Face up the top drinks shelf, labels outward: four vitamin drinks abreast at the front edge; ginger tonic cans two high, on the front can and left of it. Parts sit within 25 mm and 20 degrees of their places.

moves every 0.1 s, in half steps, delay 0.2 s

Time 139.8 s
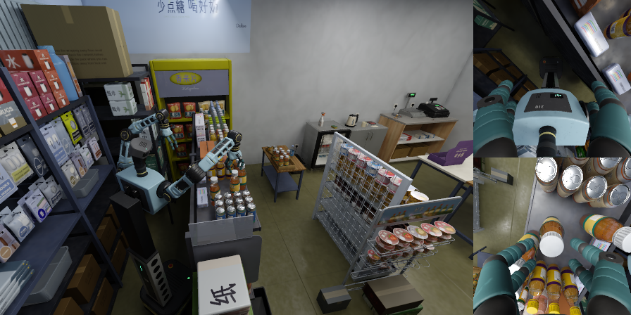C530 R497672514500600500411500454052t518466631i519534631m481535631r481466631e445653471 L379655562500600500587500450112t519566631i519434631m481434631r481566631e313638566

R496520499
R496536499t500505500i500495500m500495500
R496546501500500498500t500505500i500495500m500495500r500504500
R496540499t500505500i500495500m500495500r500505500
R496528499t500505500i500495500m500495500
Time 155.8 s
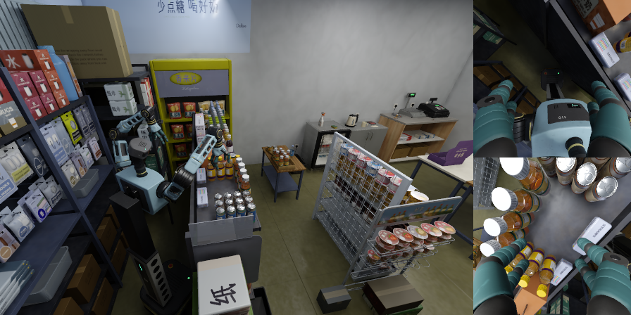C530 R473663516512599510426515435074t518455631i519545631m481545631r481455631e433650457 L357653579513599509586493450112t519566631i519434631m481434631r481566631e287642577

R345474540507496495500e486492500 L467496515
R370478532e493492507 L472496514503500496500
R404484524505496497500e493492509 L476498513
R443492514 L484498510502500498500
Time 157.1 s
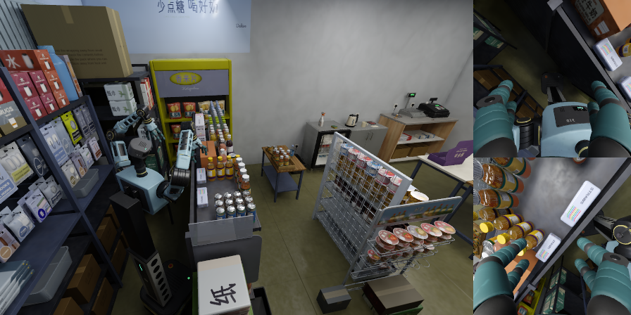C530 R439658526516597515429522433074t518455631i519545631m481545631r481455631e428648456 L350653584517598512586491450112t519566631i519434631m481434631r481566631e280645579

hold
hold
hold
B499500500
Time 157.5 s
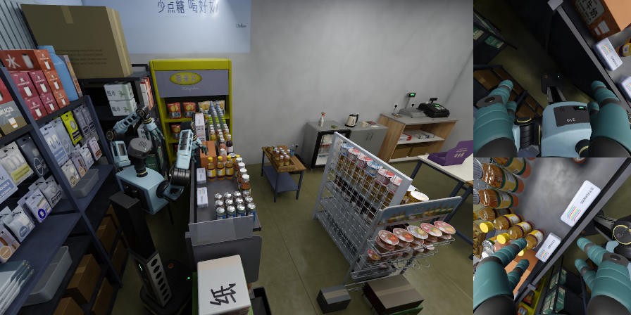C530 R439658526516597515429522433074t518455631i519545631m481545631r481455631e428648456 L350653584517598512586491450112t519566631i519434631m481434631r481566631e279645579

B497498501
B492496501
B488493502
B483491503
B479488504
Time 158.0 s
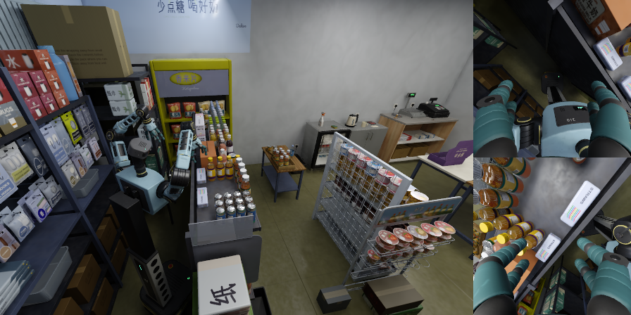C530 R439658526516598515429522433074t518455631i519545631m481545631r481455631e428648454 L349653584517598511586491450112t519566631i519434631m481434631r481566631e279645577

B474486504
B470483505
B466481506
B462479506
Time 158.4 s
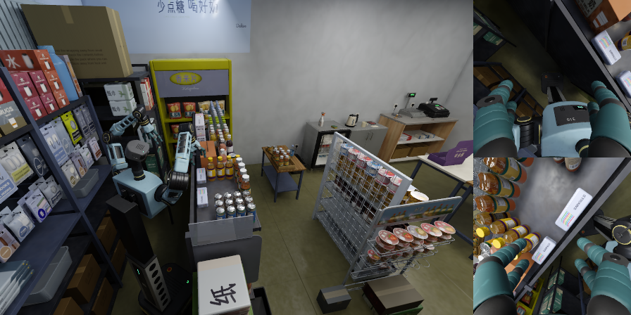C530 R439658516516597515430522432074t518455631i519545631m481545631r481455631e428649445 L348653574517598512587491451112t519566631i519434631m481434631r481566631e278645567

B459478506
B455475507
B452473508
B448471509
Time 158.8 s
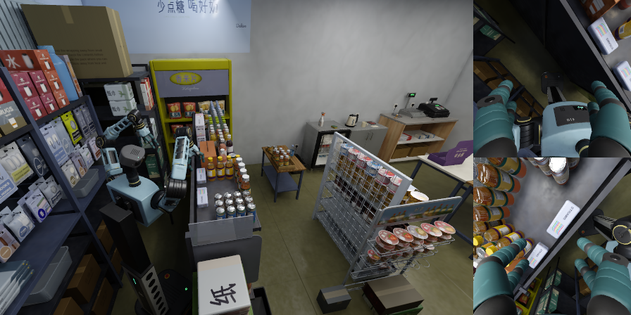C530 R438658501516598515431522431074t518455631i519545631m481545631r481455631e429649430 L347653557516598512587491452112t519566631i519434631m481434631r481566631e277645549

B446470509
B443468510
B440467510
B438466510
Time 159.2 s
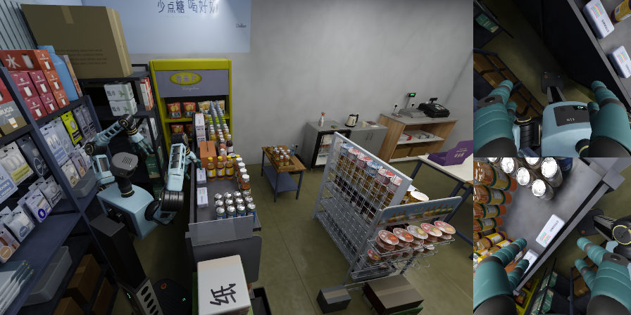C530 R438658480516597516433522429074t518455631i519545631m481545631r481455631e430649408 L345653533516598512589491454112t519566631i519434631m481434631r481566631e275645524

B436465511
B434463511
B433462511
B432462511
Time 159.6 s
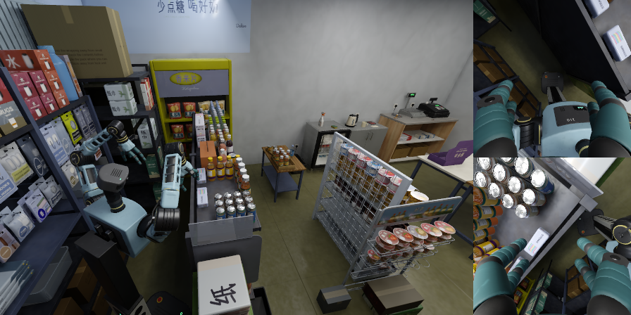C530 R439658454515597516435522427074t518455631i519545631m481545631r481455631e433648382 L344653505516598513590491457112t519566631i519434631m481434631r481566631e275645493

B431462512
B430461512
B430461512
B430461512
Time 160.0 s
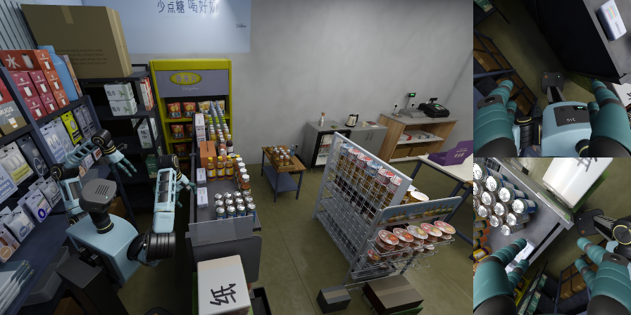C530 R440658425514597517437522425074t518455631i519545631m481545631r481455631e436648354 L344653473515598513591491460112t519566631i519434631m481434631r481566631e275645459

B430461511
B431461511
B432462511
B433463512
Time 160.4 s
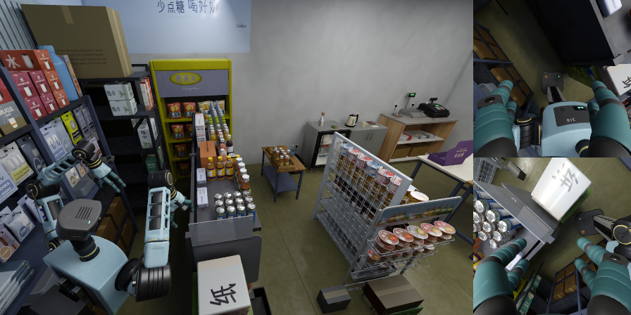C530 R442658396514597517440522423074t518455631i519545631m481545631r481455631e441648324 L345653440515598514592491463112t519566631i519434631m481434631r481566631e276645424

B434463511
B436464511
B439466510
B441467510
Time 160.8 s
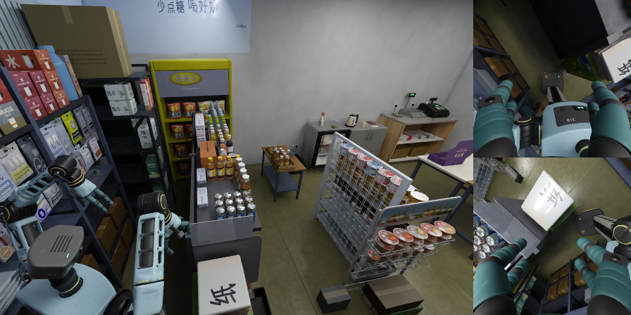C530 R446658367513597518442522421074t518455631i519545631m481545631r481455631e447648296 L347653408514598514594491466112t519566631i519434631m481434631r481566631e279645391

B443468509
B445470509
B449472509
B452473508
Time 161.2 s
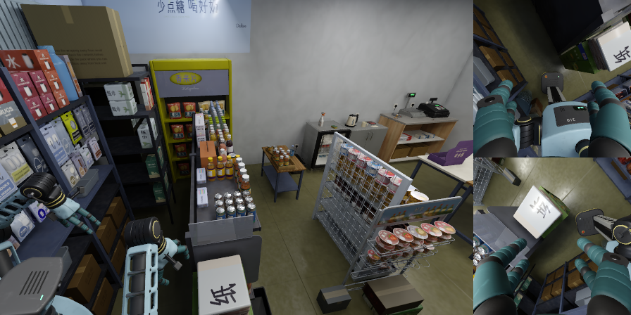C530 R449658342513597518445522420074t518455631i519545631m481545631r481455631e453648271 L349653380514598515595491469112t519566631i519434631m481434631r481566631e282645361

B455475507
B458477507
B463479507
B467481506
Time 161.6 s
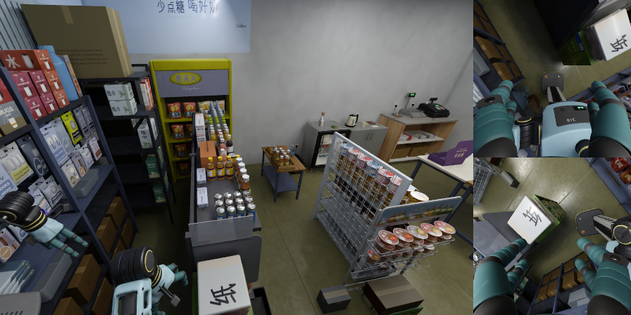C530 R453658321512597519446522419074t518455631i519545631m481545631r481455631e458648251 L352653358514598515595491471112t519566631i519434631m481434631r481566631e285645337

B471484504
B474487504
B479489504
B483491503
